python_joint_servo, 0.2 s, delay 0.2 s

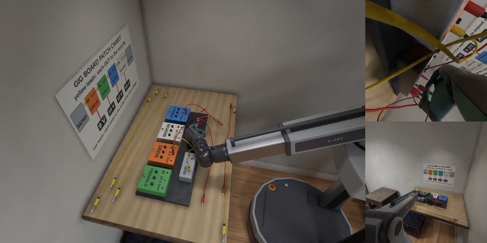R joints -20 69 187 -82 -76 22, 718 9 100, -13 -97 -20, 99 -12 -8, 0, tips 18 38 104, 19 58 104, 7 33 70, -8 28 64, -17 31 56. Torso joints 695. Base. Camera 541 708 902, 24 -65 -72, -94 -34 -1
arm.servo_j([-0.348, 1.202, 0.187, -1.433, -1.331, 0.392])
arm.gripper.move(0.000)
arm.move_thumb(0.018, 0.038, 0.104)
arm.move_index(0.019, 0.058, 0.104)
arm.move_middle(0.007, 0.033, 0.070)
arm.move_ring(-0.008, 0.028, 0.064)
arm.move_little(-0.017, 0.031, 0.056)
torso.move(0.695)
base.move(0.000, 0.000, 0.000)

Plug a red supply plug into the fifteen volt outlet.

arm.servo_j([-0.348, 1.198, 0.188, -1.434, -1.330, 0.396])
arm.move_thumb(0.018, 0.043, 0.101)
arm.move_index(0.020, 0.053, 0.101)
arm.move_ring(-0.008, 0.029, 0.063)
arm.move_little(-0.016, 0.031, 0.057)
